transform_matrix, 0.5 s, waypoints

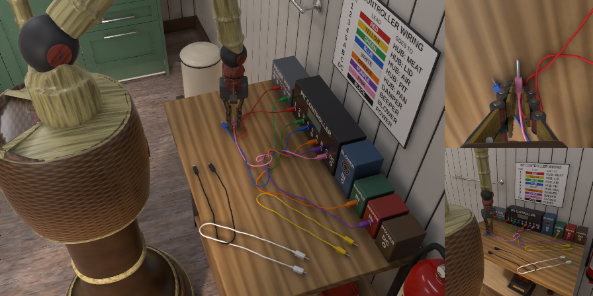R 518 169 24, 0 0 -100, 96 -27 0, 12. Base. Camera 160 -952 1088, 19 68 -71, 96 -29 -3
matrix: 0.268 0.963 -0.005 0.518 0.963 -0.268 -0.005 0.169 -0.006 -0.003 -1.000 0.024; gripper: 0.012
base: 0.000 0.000 0.000

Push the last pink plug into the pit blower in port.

matrix: 0.326 0.945 -0.004 0.508 0.945 -0.326 -0.005 0.158 -0.006 -0.002 -1.000 0.091; gripper: 0.000
